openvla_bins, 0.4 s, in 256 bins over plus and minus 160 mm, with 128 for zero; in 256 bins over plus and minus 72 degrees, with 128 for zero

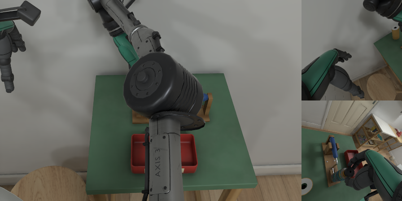R -21 -62 776, -4 66 75, 78 49 -39, 30, tips 15 24 124, 24 69 126, 6 69 126, -10 40 66, -21 39 60. L -274 -71 597, -3 66 75, 13 75 -65, 96, tips 15 12 123, 21 -106 124, 4 -106 125, -13 -107 122, -28 -104 102. Base. Camera 708, 3 -66 -75

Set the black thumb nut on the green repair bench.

128 128 128 129 124 123 22 129 131 127 128 126 127 128 126 128 128 128 127 128 128 127 128 128 128 128 128 128 255 128 128 128 128 128 128 128 128 128 128 128 128 128 128 128 128 128 128
